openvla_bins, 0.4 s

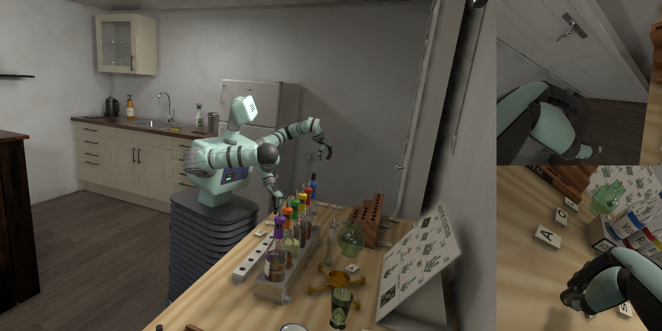R 133 205 1528, -7 96 26, 56 25 -79, 9, tips 12 28 105, 18 48 106, 3 50 105. L 411 -40 1748, -7 97 25, -88 6 -47, 44, tips 13 -11 105, 18 -68 105, 3 -68 106. Base. Camera 1448, 6 -97 -25

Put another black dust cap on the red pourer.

149 88 70 128 128 128 0 129 129 128 128 127 127 128 128 128 128 128 128 128 128 128 142 128 128 128 128 128 128 128 128 128 128 128 128
